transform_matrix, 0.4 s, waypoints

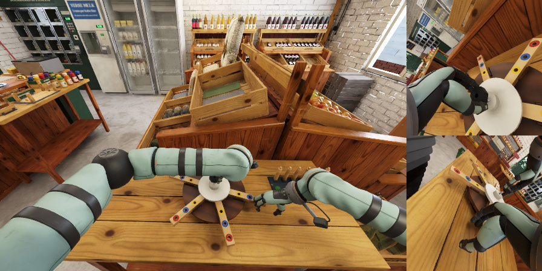R 389 -218 890, 0 0 -100, 31 95 0, 42, tips 13 12 105, 17 67 106, 4 67 105. L 480 -38 956, 0 0 -100, -87 -50 0, 31, tips 13 -16 104, 17 -60 105, 3 -60 105. Base. Head 1 32. Camera 134 -1 1413, 79 1 -61, 1 -100 0
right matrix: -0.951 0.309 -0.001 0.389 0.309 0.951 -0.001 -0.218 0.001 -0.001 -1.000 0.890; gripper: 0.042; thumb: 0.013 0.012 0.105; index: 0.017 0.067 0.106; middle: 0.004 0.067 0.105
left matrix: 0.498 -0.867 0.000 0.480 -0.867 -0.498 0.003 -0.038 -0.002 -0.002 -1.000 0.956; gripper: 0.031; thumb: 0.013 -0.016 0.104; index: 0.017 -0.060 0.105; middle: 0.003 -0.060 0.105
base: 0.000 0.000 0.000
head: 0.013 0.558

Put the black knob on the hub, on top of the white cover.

right matrix: -0.951 0.309 -0.001 0.389 0.309 0.951 -0.001 -0.217 0.001 -0.001 -1.000 0.891; middle: 0.004 0.066 0.105
left matrix: 0.498 -0.867 -0.005 0.480 -0.867 -0.498 0.013 -0.038 -0.013 -0.002 -1.000 0.954; gripper: 0.017; thumb: 0.015 -0.041 0.097; index: 0.017 -0.045 0.101; middle: 0.004 -0.051 0.102
